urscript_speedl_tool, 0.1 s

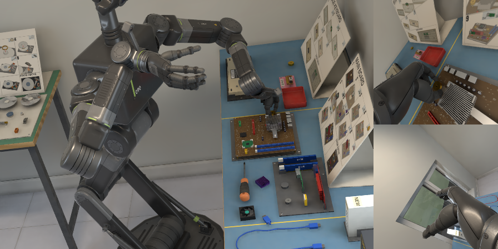R -96 784 1344, 100 0 6, 6 5 -100, 96, tips 15 -12 123, 21 106 124, 4 106 125, -13 107 122, -28 104 102. L 115 1389 1905, 1 100 -1, -57 -1 -82, 13, tips 15 -28 124, 16 -67 125, 7 -44 74, -10 -40 66, -21 -40 59. Base. Camera 1435, -10 59 80, 99 16 0

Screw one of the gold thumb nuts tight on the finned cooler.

speedl(in_tool([0.000, 0.000, 0.000, 0.00, 0.00, 0.00]), a=5) # right
rq_move(0) # right
set_thumb([0.000, 0.000, 0.000]) # right
set_index([0.000, 0.000, 0.000]) # right
set_middle([0.000, 0.000, 0.000]) # right
set_ring([0.000, 0.000, 0.000]) # right
set_little([0.000, 0.000, 0.000]) # right
speedl(in_tool([0.000, 0.000, 0.000, 0.00, 0.02, 0.56]), a=5) # left
rq_move(221) # left
set_thumb([0.000, 0.016, 0.001]) # left
set_index([0.000, 0.010, 0.000]) # left
set_middle([0.000, 0.000, 0.000]) # left
set_ring([0.000, 0.000, 0.000]) # left
set_little([0.000, 0.000, 0.000]) # left
set_base([0.000, 0.000, 0.00])
